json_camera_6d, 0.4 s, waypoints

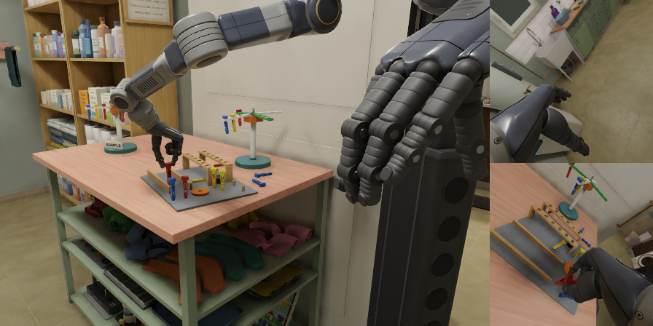R -228 -1 1064, -1 96 28, 76 -18 62, 8, tips 15 30 124, 15 63 125, 7 44 68, -10 40 60, -21 39 55. L 134 7 280, 0 96 29, 96 -8 26, 96, tips 15 12 123, 21 -106 124, 4 -106 125, -13 -107 122, -28 -104 102. Base. Camera 1215, 0 -96 -28
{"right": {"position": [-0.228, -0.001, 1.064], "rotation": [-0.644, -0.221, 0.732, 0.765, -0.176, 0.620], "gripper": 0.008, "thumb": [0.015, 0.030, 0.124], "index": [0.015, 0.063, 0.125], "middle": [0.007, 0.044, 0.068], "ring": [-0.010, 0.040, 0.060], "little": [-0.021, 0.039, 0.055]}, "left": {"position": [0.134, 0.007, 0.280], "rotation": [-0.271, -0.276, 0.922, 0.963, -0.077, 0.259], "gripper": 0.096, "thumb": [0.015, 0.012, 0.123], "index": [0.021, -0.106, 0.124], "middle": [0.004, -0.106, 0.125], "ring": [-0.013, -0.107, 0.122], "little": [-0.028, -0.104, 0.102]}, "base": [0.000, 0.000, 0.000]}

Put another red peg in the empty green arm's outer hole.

{"right": {"position": [-0.188, -0.077, 1.073], "rotation": [-0.651, -0.220, 0.727, 0.759, -0.184, 0.624], "gripper": 0.000, "thumb": [0.016, 0.036, 0.123], "index": [0.016, 0.057, 0.124], "middle": [0.007, 0.044, 0.066], "ring": [-0.010, 0.040, 0.059], "little": [-0.021, 0.039, 0.054]}, "left": {"position": [0.135, 0.007, 0.280], "rotation": [-0.271, -0.275, 0.922, 0.963, -0.076, 0.260], "gripper": 0.096, "thumb": [0.015, 0.012, 0.123], "index": [0.021, -0.106, 0.124], "middle": [0.004, -0.106, 0.125], "ring": [-0.013, -0.107, 0.122], "little": [-0.028, -0.104, 0.102]}, "base": [0.000, 0.000, 0.001]}
